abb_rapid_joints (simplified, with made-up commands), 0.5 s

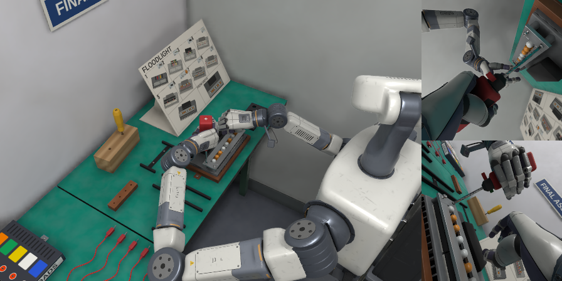R joints 19 27 -20 114 43 -44 -32, 595 -108 102, 66 17 -73, 40 74 53, 15, tips 15 26 124, 15 68 125, 6 44 74, -10 40 66, -21 39 59. L joints 57 38 -60 97 -58 37 29, 592 -17 194, 71 -70 -10, 70 69 17, 0, tips 14 -38 121, 17 -56 123, 5 -45 120, -12 -48 119, -31 -56 110. Torso joints 619. Base. Camera -15 653 1068, 45 -52 -72, -75 -66 0
T_ROB_R: MoveAbsJ [18.6,27.0,-20.4,114.3,42.9,-44.5,-32.1], v10, fine, tool0;
T_ROB_R: g_MoveTo 14.6;
T_ROB_R: Set_thumb [15.2,26.3,124.3];
T_ROB_R: Set_index [15.4,68.2,125.1];
T_ROB_R: Set_middle [6.2,43.5,73.9];
T_ROB_R: Set_ring [-9.8,40.4,65.8];
T_ROB_R: Set_little [-20.9,39.5,59.3];
T_ROB_L: MoveAbsJ [57.4,37.8,-60.4,97.1,-57.6,37.4,29.0], v10, fine, tool0;
T_ROB_L: g_MoveTo 0.0;
T_ROB_L: Set_thumb [13.8,-37.5,120.6];
T_ROB_L: Set_index [16.9,-55.8,122.7];
T_ROB_L: Set_middle [4.8,-45.1,120.2];
T_ROB_L: Set_ring [-11.6,-47.5,119.1];
T_ROB_L: Set_little [-31.2,-55.7,109.9];
Set_torso [618.9];
Set_base [0.0,0.0,0.0];

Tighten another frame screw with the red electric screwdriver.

T_ROB_R: g_MoveTo 14.4;
T_ROB_R: Set_thumb [15.0,26.4,124.3];
T_ROB_R: Set_index [15.2,68.4,125.0];
T_ROB_R: Set_middle [5.8,43.7,73.5];
T_ROB_R: Set_little [-21.1,39.6,59.2];
T_ROB_L: MoveAbsJ [58.7,40.1,-61.4,103.1,-59.0,34.9,33.5], v80, fine, tool0;
T_ROB_L: Set_thumb [16.8,-67.8,106.5];
T_ROB_L: Set_index [20.0,-36.9,115.4];
T_ROB_L: Set_middle [4.9,-44.9,120.1];
T_ROB_L: Set_ring [-11.6,-47.4,119.0];
T_ROB_L: Set_little [-28.7,-53.2,108.8];
